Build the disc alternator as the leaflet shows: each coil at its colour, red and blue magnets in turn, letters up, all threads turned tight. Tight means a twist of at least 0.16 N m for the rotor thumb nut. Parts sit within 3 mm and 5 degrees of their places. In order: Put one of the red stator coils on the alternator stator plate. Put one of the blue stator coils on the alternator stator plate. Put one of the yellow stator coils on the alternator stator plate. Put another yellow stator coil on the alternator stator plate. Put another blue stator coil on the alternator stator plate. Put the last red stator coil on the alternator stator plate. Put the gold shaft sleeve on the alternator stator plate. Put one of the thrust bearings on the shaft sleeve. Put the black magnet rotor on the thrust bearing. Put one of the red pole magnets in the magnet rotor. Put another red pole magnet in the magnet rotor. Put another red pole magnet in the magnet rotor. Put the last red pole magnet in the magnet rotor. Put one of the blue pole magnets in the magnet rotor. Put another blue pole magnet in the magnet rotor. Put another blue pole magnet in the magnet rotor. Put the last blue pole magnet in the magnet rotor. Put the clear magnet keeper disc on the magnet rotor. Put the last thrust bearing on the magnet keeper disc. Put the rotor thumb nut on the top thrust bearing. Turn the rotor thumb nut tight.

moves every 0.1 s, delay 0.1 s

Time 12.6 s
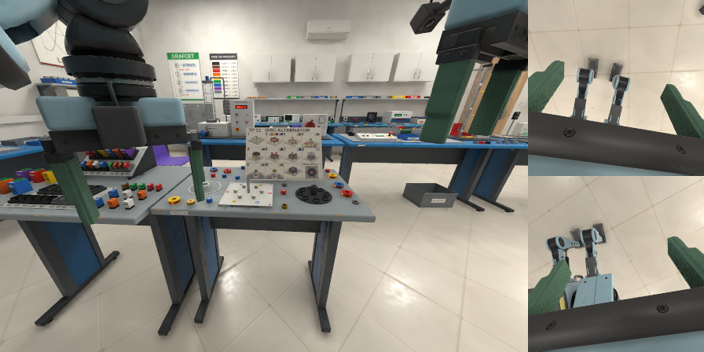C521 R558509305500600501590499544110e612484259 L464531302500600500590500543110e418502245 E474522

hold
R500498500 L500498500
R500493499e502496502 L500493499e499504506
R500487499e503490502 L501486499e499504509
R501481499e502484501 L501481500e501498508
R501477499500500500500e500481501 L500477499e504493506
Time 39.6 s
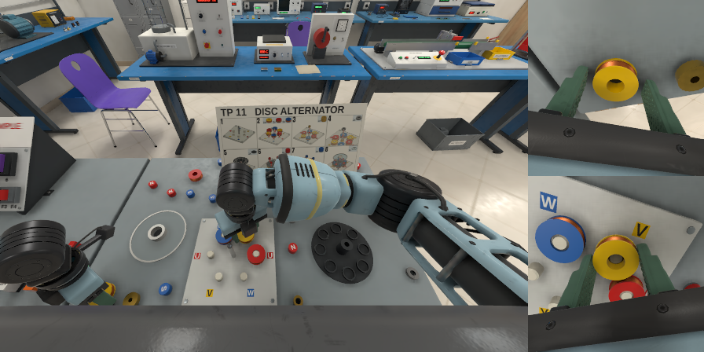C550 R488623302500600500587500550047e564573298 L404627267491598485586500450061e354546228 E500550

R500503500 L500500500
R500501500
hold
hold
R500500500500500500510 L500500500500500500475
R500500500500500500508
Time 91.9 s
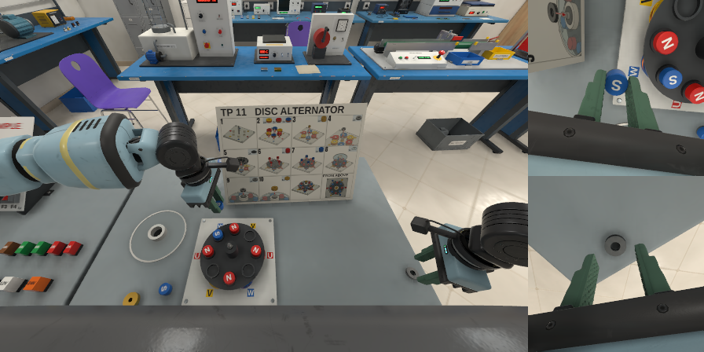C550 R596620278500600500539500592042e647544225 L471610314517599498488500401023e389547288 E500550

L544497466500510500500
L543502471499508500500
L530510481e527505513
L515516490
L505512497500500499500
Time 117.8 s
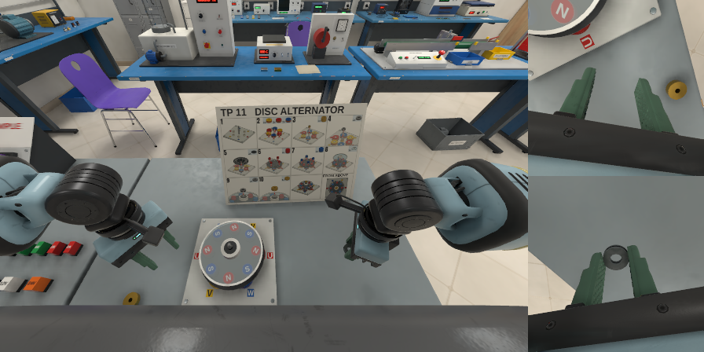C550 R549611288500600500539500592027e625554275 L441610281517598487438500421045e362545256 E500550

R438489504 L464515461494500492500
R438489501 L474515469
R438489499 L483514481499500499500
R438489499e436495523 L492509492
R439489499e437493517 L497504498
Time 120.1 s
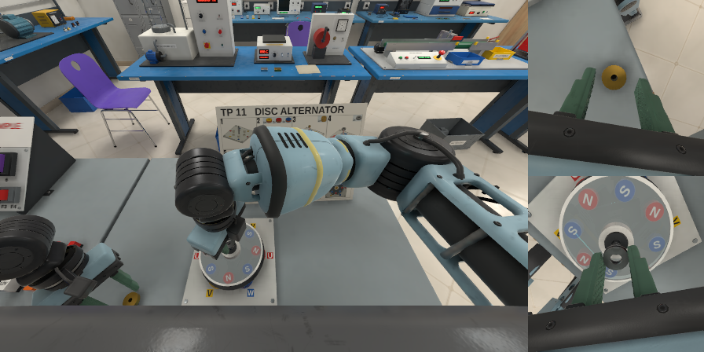C550 R481602288500600500539500592027e556553303 L424619263527594479438500421045e354545225 E500550

R499511501
R500513500
R500511500
R500507500
hold
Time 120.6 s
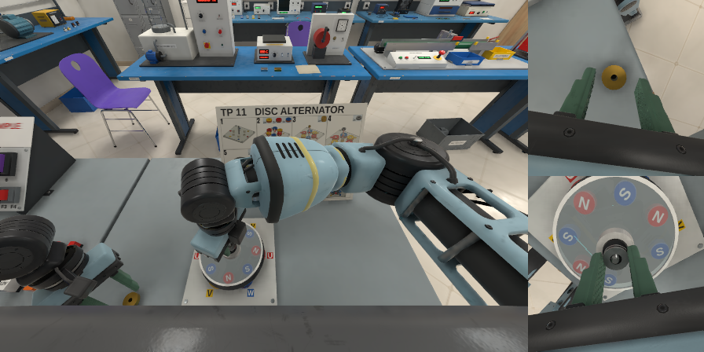C550 R481607289500600500539500592027e556556302 L424619263527594479438500421045e354545225 E500550

hold
R500502500
R499500500
hold
hold
R499501499
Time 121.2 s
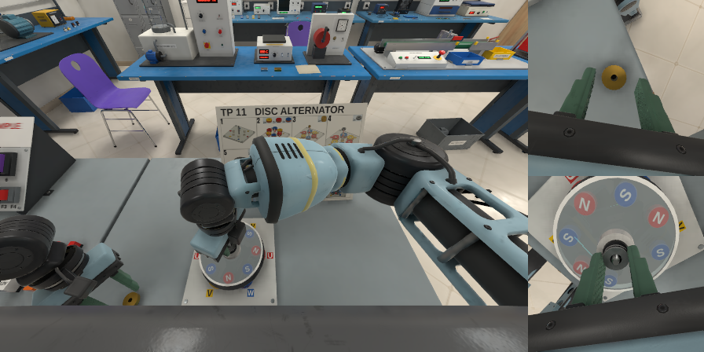C550 R481607289500600500539500592027e556556302 L424619263527594479438500421045e354545225 E500550

hold
R500502500
R500502500
hold
hold
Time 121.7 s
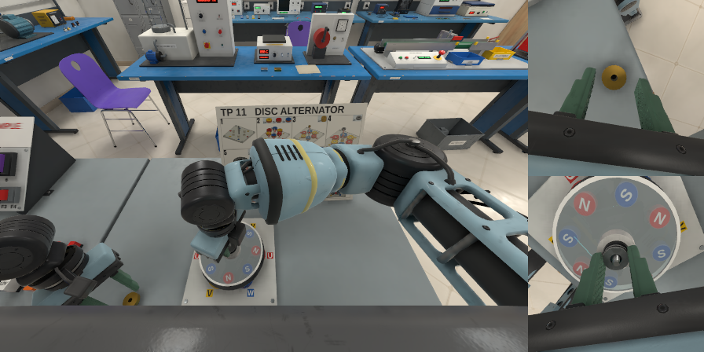C550 R481608289500600500539500592027e556556302 L424619263527594479438500421045e354545225 E500550

hold
L500508500
L500516500
L500517500
L500514500
R500502500 L500509500
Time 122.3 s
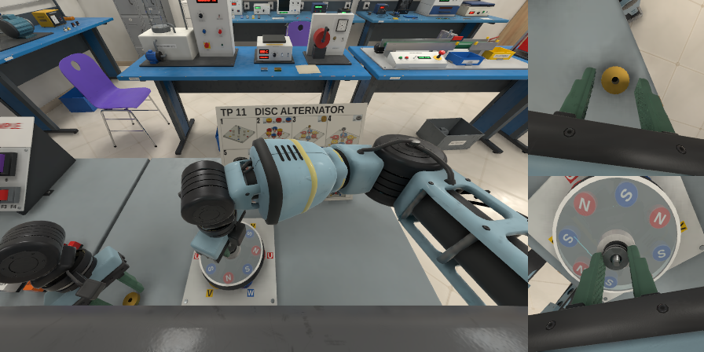C550 R481608289500600500539500592027e556556302 L424625263527594479438500421045e354546227 E500550

R500504500500500500510 L500504500500500500475
R500503500500500500508
hold
hold
R501498500 L500498500
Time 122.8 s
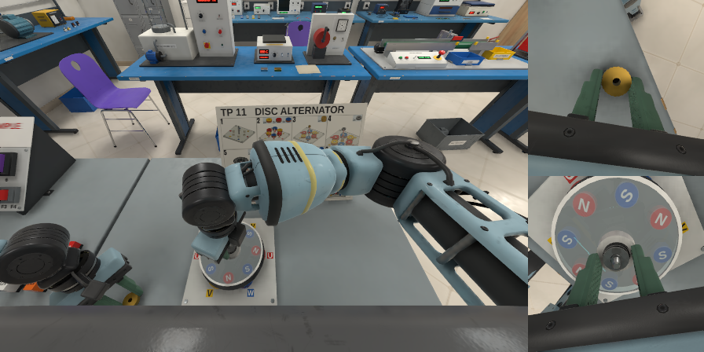C550 R481609289500600500539500592035e556557302 L424627263527594479438500421030e354547228 E500550

R505488500 L503488501
R512479500500500500535 L509476503
R530482501 L523471508
R548490501e547493500 L538471513
R557499501e556496496 L547476517
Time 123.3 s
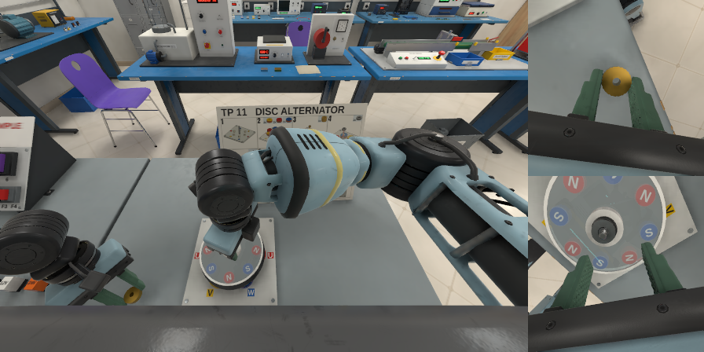C550 R490602289500600500539500592063e563554303 L431617266527594479439500421030e355546231 E500550

R558503501 L550480518e521499565
R557506500 L550482518e527496565
R556505499 L549481519e531496560
R556506500 L549482520e536494556
R553507500 L548482522
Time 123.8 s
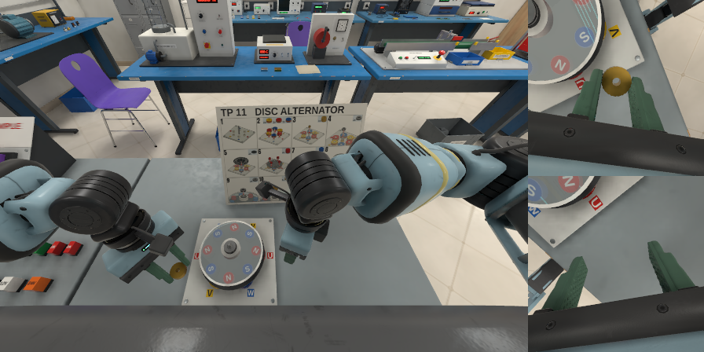C550 R521604288500600500538500592070e594554297 L457606276527594479438500421030e367546264 E500550

R540509500 L546483524
R524511500 L543485524
R511507500 L532493519
L520501513
L509503506
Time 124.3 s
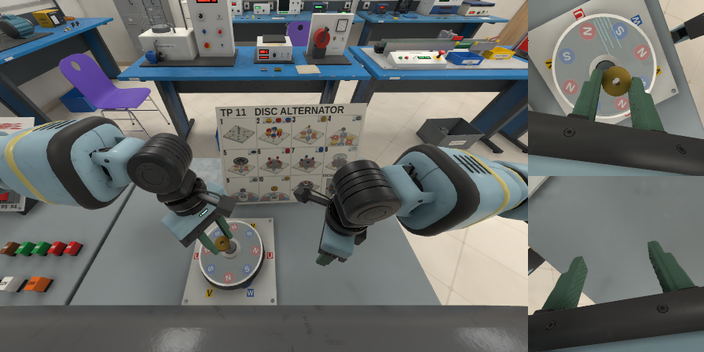C550 R536608288500600500538500592070e613555286 L479600287527594479438500421030e387543286 E500550

R499500500 L503501502
hold
hold
L499502500
L499505499e500499500
L499506499
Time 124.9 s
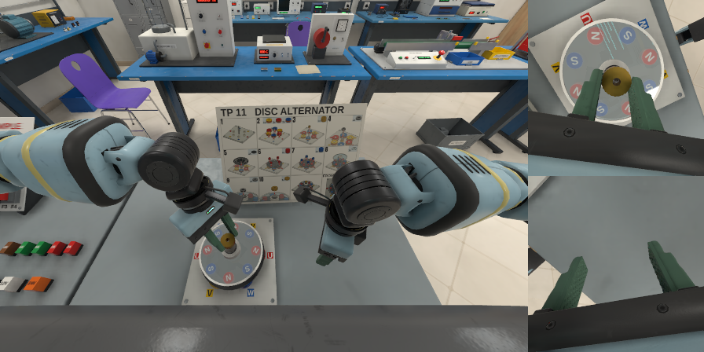C550 R536608289500600500539500592070e613555286 L480600288527594479438500421030e389544288 E500550

L500505500
L500506500
L500507500
hold
L500501500
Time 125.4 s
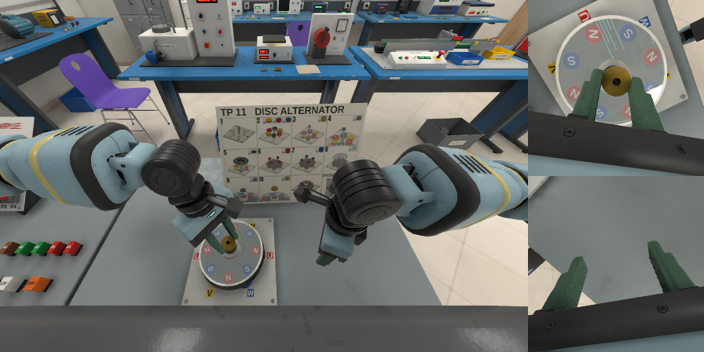C550 R536608288500600500539500592070e613555286 L480604288527594479438500421030e389544288 E500550

hold
hold
L500501500500500501510
L500501500500500501508
hold
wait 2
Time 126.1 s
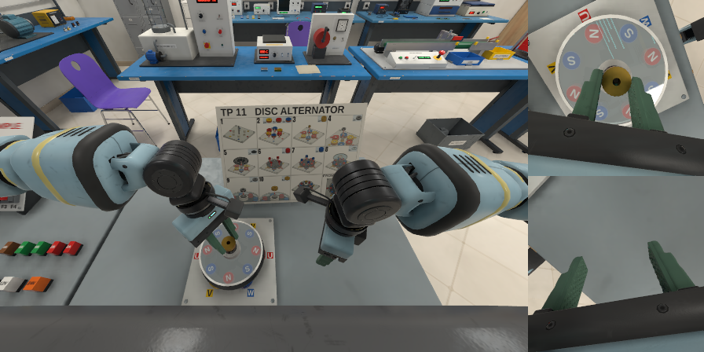C550 R536608288500600500539500592070e613555286 L480604288527594479438500421030e390545288 E500550

hold
L500500500
hold
Le499496500
Le501489501
Le501485501
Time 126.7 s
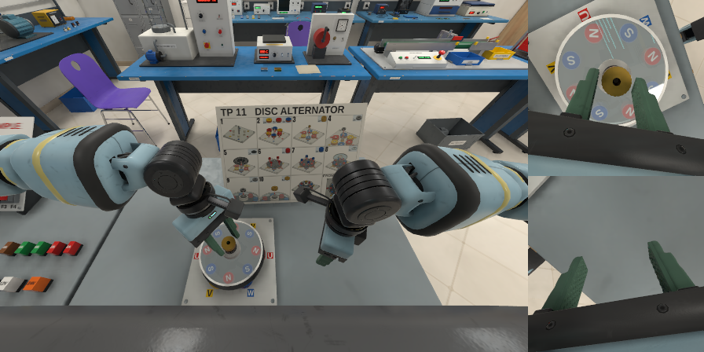C550 R536608288500600500539500592070e613555286 L480604288527594479438500421038e390544288 E500550

Le502485501
L500501500505500506500
L500502500511500514500
L500501500514500518500
L500501500514497518500
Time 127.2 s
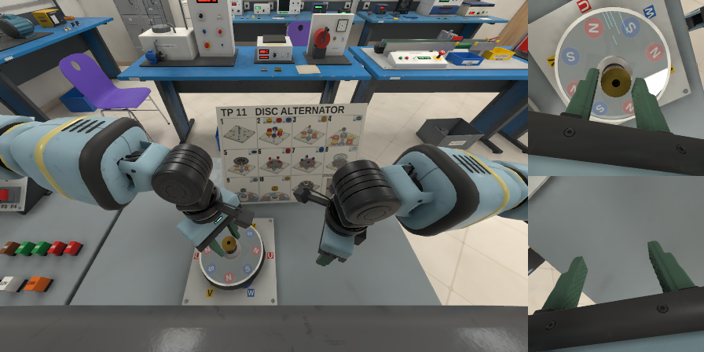C550 R536608288500600500539500592070e613555286 L481605288514598489438500421038e396536292 E500550

L500500500508479512500
L500500500502459505500
L499500501500449501500
L500500500500446500500
L500500500500445500500e500501500
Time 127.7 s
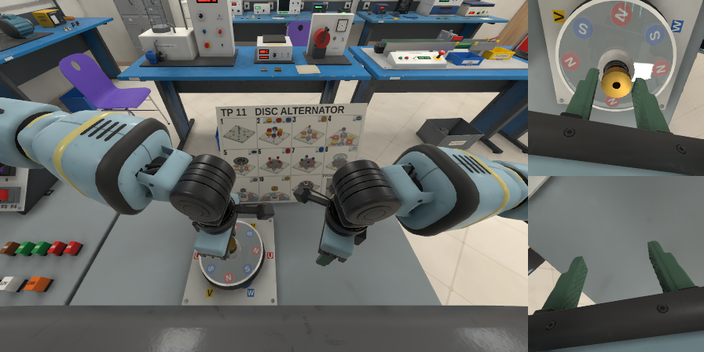C550 R536608288500600500539500592070e613555286 L480605288500600500495500400038e406531296 E500550

L500500500500446500500
L500500500500446500500e500499500
L500500500500446500500
L500500500500446500500
L500500500500446500500e500501500
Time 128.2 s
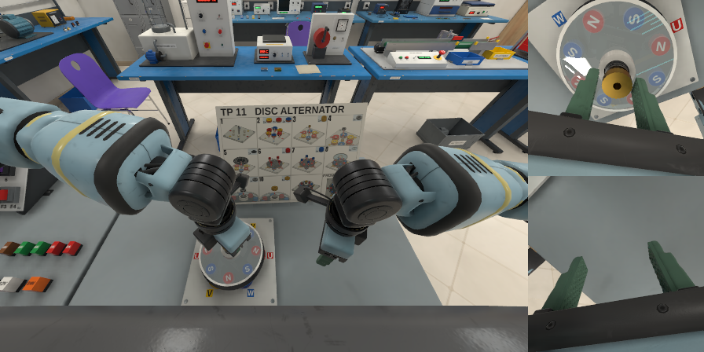C550 R536607288500600500539500592070e613555286 L480605288500600500583500444038e406531296 E500550

L500500500500446500500
L500500500500447500500e500499500
L500500500500447500500
L500500500500446500500
L500500500500446500500e500498499
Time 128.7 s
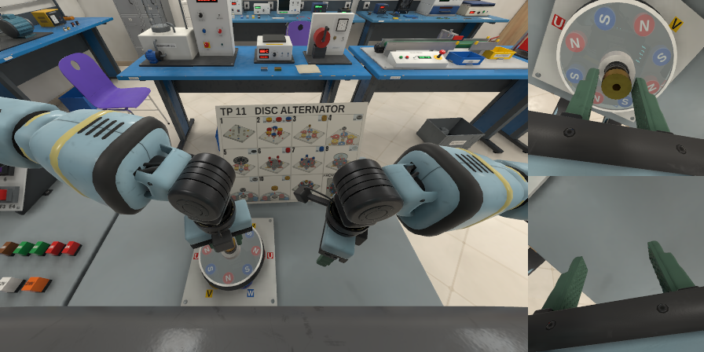C550 R536607288500600500539500592070e613555286 L480604288500600500592500540038e406531296 E500550

L500500500500448500500
L501500500501465500500
L500502499500484500500
L500499500500493500500
L500500500500495500500
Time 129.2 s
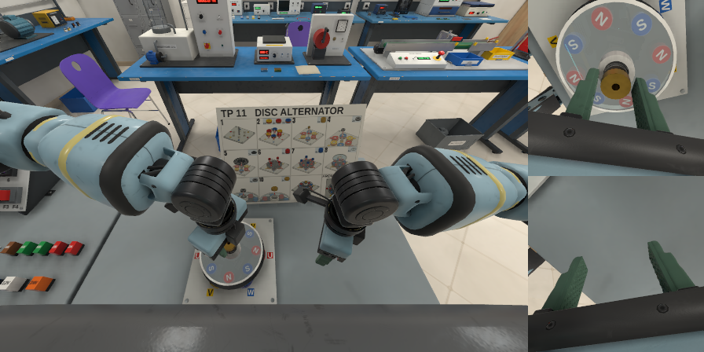C550 R536609289500600500539500592070e613555286 L480606288500600500549500587038e406533297 E500550

L500500500500495500500
L500500500500495500500
L500500500500495500500
L500500500500496500500e501495500
L500500500500496500500e501493500
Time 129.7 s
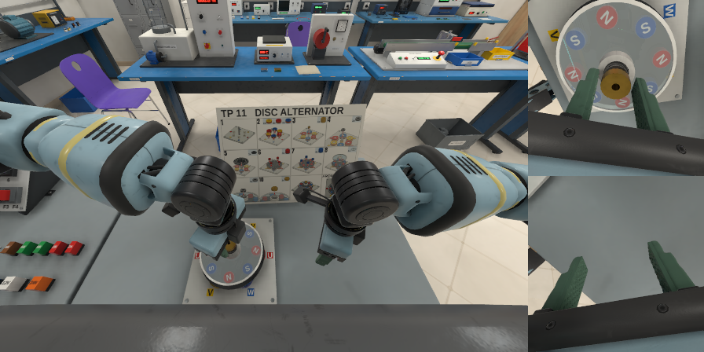C550 R536609289500600500539500592070e613555286 L480606288500600500540500592038e406533297 E500550

L500500500500495500500e501495500
L503500497499496500500e507484500
Re500497499 L508501491498499500500e525454498
L507501492498499500500e541425490
L497501502500494500500e546417476
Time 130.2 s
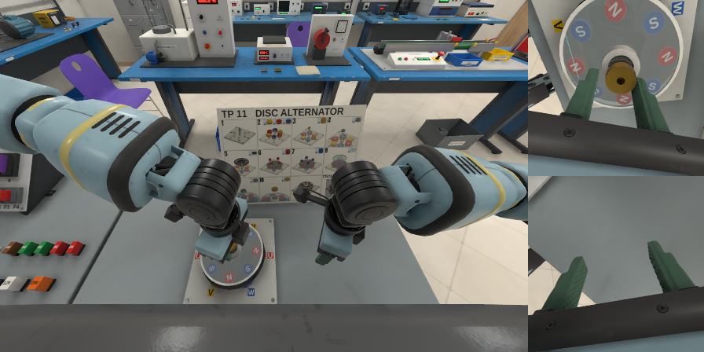C550 R536609289500600500539500592070e613555286 L483607286500600498535501594039e411522297 E500550

L491497507502491500500e539433472
L494496505502492500500e530459479
L498499502500494500500e525475486
L500500502500495500500e522482488
L501499501501495500500e516487490
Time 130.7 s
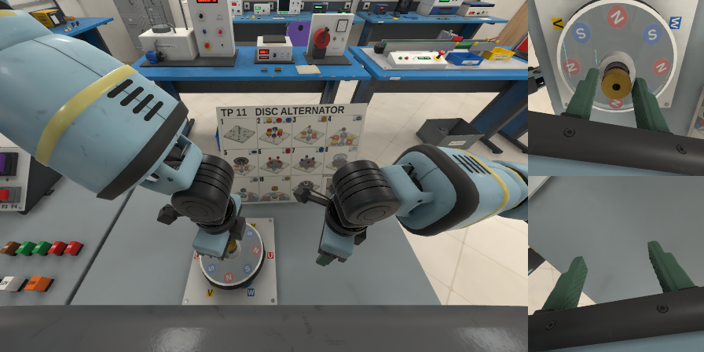C550 R536608289500600500539500592070e613555286 L480605288500600500523501597038e431491286 E500550

L500500500500495500500e512491493
L499500500500495500500e511493494
L500500501500496500500e508495496
hold
L500500500500499500482
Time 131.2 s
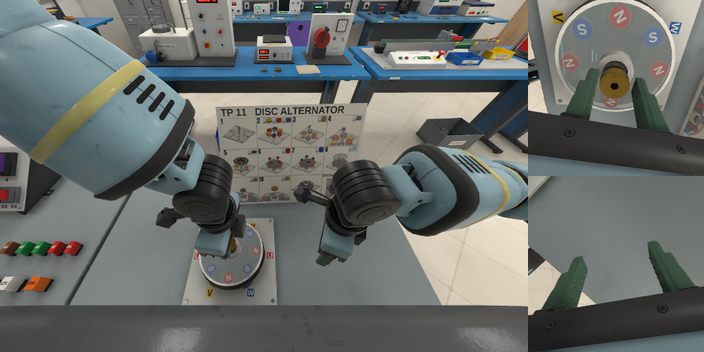C550 R536608289500600500539500592070e613555286 L480605288500600500514500599038e438486282 E500550

L500500499500500500500
hold
hold
L500500501500512500500e490506505
L500500500500534500500e468522517
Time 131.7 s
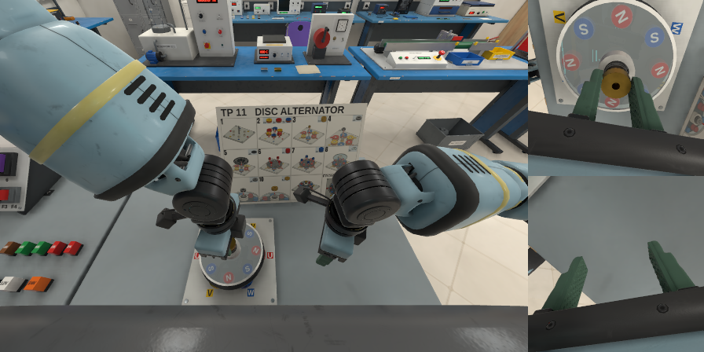C550 R536608289500600500539500592070e613555286 L480605288500600500516500599030e438486282 E500550

L500500500500550500500e451541526
L500500500500555500500e450551526
L500500501500555499500
L500500501499555500500
L500500501500555500500
